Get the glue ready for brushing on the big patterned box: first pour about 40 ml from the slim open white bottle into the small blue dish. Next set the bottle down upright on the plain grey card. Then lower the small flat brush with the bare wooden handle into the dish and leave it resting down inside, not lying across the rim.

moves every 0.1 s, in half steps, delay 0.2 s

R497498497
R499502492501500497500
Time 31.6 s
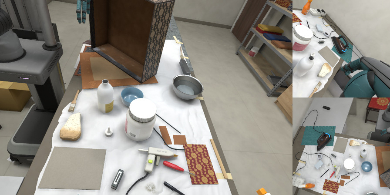C544 R449568427500600500502500400080t513490603i518589604m503590605e369528433

R499510483502500495500
R504522462504502488500
R506536441508504482500
R509550418509504475500
R513564401512504467500
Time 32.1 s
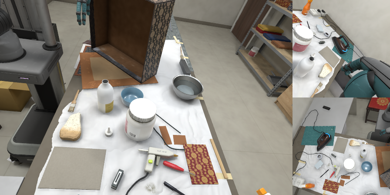C544 R449570425502600501502501400080t513490603i518589604m503590605e368528433

R516572392513504462500
R517576389513504462500
R515578396513500462500
R517582406511492465500
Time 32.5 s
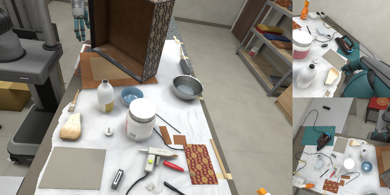C544 R452579410519598506500506400080t513490603i518589604m503590605e361526431

R518586419510484468500
R519590431509474468500
R519594440507468471500
R519596447507464469500
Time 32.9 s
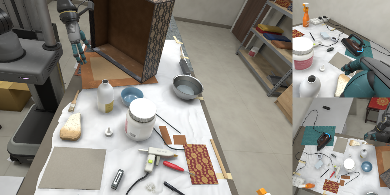C544 R455593394538592513505512401080t513490603i518589604m503590605e360526429

R515594453507464469500
R511590459506468467500
R505584465506476463500
R497578473509482459500
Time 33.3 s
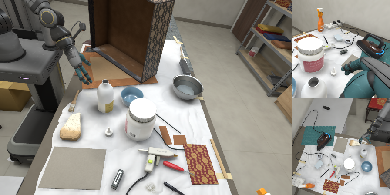C544 R459609386549584525526514404080t513490603i518589604m503590605e365528425

R492574482510486457500
R488570488511490454500
R487568490513492453500e544552419
R485566491513494453500
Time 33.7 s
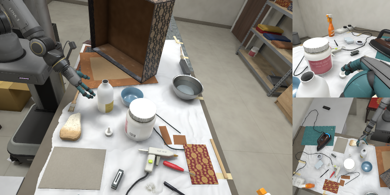C544 R460621381560573534539510409080t513490603i518589604m503590605e371532414

R486562493512494456500
R487556495511494459500
R490546496510494466500
R491532495507496475500
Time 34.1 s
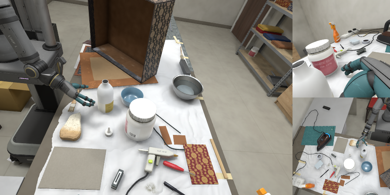C544 R459633380576550542546504411080t513490603i518589604m503590605e379541401

R494520496505498485500
hold
R497502499
hold
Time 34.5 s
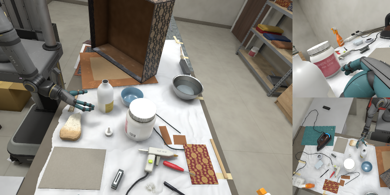C544 R458639380582535546549500413080t513490603i518589604m503590605e382551391

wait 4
R497498499
hold
hold
R506502504
R520504511
R540510523
R554516532
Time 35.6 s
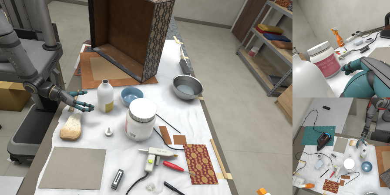C544 R458639380582534546549500413080t513490603i518589604m503590605e382552390

R558518536
R556516535
R547512530
R540508523
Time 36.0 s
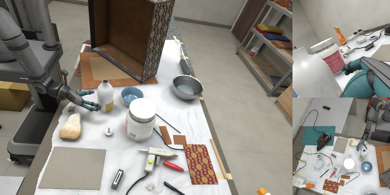C544 R466642384582534546549500413080t513490603i518589604m503590605e387555391

R528508516
R519504509
R509502507
hold
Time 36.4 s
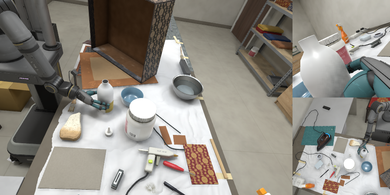C544 R473644388582534546549500413080t513490603i518589604m503590605e391558392

hold
Rt500502501i500498501m500497500
Rt500505501i500495501m500495500
Rm500495500
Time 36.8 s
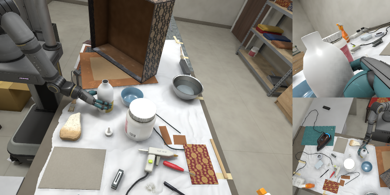C544 R475644389582534546549500413080t513490603i518589604m503590605e392559393

Rt500506500i500495500m500495500
Rt500506500i500495500m500495500
Rt500506500i500495500m500495500
Rt500501500i500495500m500495500
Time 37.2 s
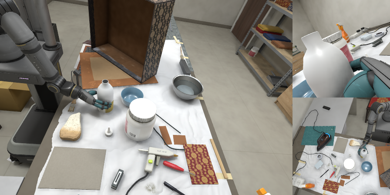C544 R475644389582534546549500413075t513495604i518583605m503584605e392559393

Ri500501500m500495500
Rt500509501i500496501m500498500
Rt501526500i500486501m500494500
Rt502540495i499476499m500489499
Rt502542493i499473498m500486499
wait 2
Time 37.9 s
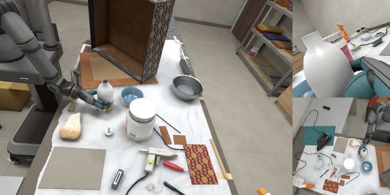C544 R475644389582534546549500413065t513501605i517579605m503579605e392559393

R499490498
R499482498
R502470499496504502500e494472518
R503464501491506504500e497464529
R508460503482512508500
R512462504474518511500
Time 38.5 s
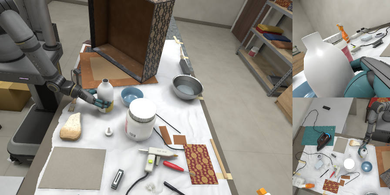C544 R475642389582535546549500413065t512501605i517579605m503579605e391557393

R518468506469522513500
R520476507466524516500
R522480506463526515500
R522482506463526515500
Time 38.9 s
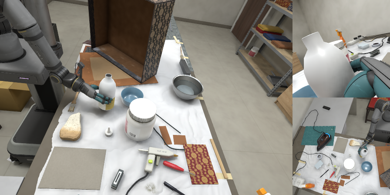C544 R477637389583544533541491409065t512501605i517579605m503579605e392551401

R522484506463526515500
R522488506462526518500t505540493i500473498
R523492508462526518500
R523496508462528518500
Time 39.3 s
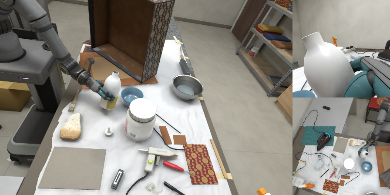C544 R480635389582555514531477408065t512501605i517579605m503579605e395548411

R523500508461528516500
R525500507461528516500
R524502505461526516500
R524502505464526517500t502542492i500472498m500486499
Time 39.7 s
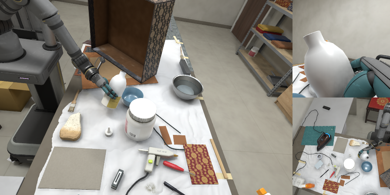C544 R484634390576564489520460410065t514501605i517579605m503579605e400551419

R522502506465524515500
R518502506470522512500
R512500504476516510500
R508500503483512507500
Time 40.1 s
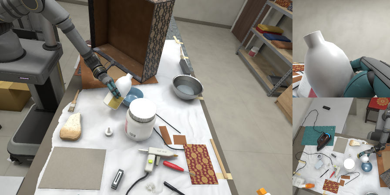C544 R488635390566566463512443419065t514501605i518579605m503579605e406558424

hold
hold
hold
hold
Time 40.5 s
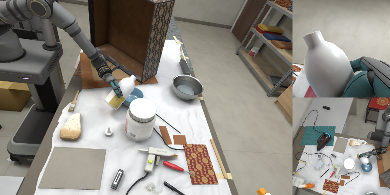C544 R491635390557564448508433426065t514501605i518579605m503579605e409564427

hold
hold
hold
hold
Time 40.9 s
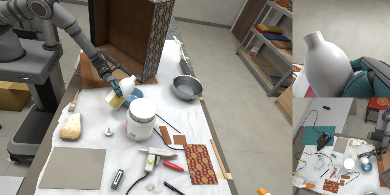C544 R491635390557564448508433426065t514501605i518579605m503579605e409564427

hold
hold
hold
R498498496497500503500
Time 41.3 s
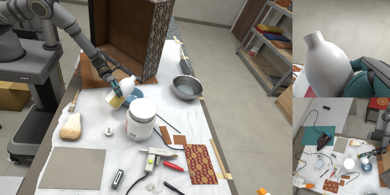C544 R491635390557564448508433426065t514501605i518579605m503579605e409564427

R497500497494500507500
R496502495488500512500
R493504494482500518500
R492504492475500523500
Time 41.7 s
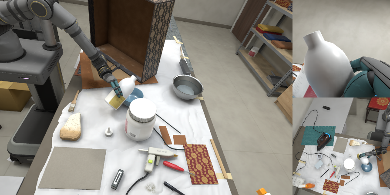C544 R491635390557564448508432427065t514501605i518579605m503579605e410564427

R492506492470500527500
R493504494467500531500
R494504496467500531500
R497500497467500531500
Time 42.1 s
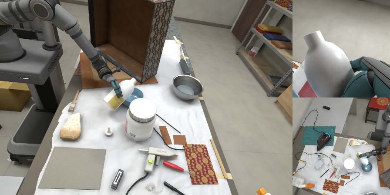C544 R490636389548563439518425436065t514501605i518579605m503579605e410566429

R498496501467500531500
R500494500470500527500
R501492502473500524500
R500492500479500517500
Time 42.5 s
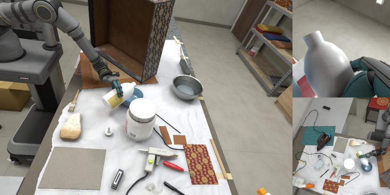C544 R489637388537559428532419451065t514501605i518579605m503579605e412569431

R497492499486500512500
hold
R498496501
hold
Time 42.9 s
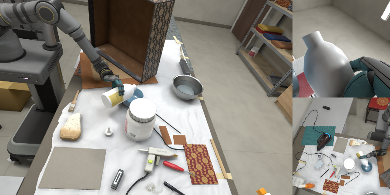C544 R489636388530553420542418461065t514501605i518578605m503579605e412570433

R500498500500500500500
hold
hold
hold
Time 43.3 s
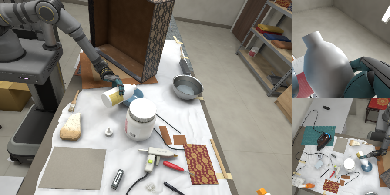C544 R489635388529552420543418462065t514501605i518578605m503579605e412570433

hold
hold
hold
hold
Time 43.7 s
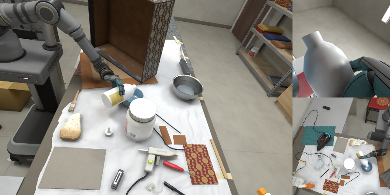C544 R489636388529552420543418463065t514501605i518578605m503579605e412571433

hold
hold
hold
hold
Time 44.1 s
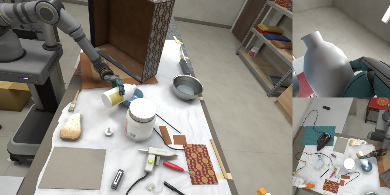C544 R489636388529552420543418463065t514501605i518578605m503579605e412571433

hold
hold
hold
hold
